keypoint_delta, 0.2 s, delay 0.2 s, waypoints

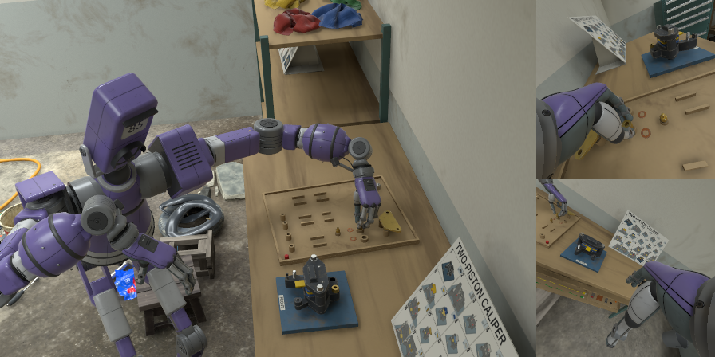R -298 925 1003, 1 100 0, 99 -1 -14, 96, tips 15 -12 123, 21 106 124, 4 106 125, -13 107 122. L 195 1152 1461, -18 98 -12, -33 5 94, 11, tips 16 -32 124, 24 -58 125, 7 -59 125, -10 -40 64. Base. Camera 2014, -4 55 83, 100 7 0

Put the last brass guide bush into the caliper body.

R499500499 L500485500504500489496502511t501489496i499506498m499508497r500500496 B500500500
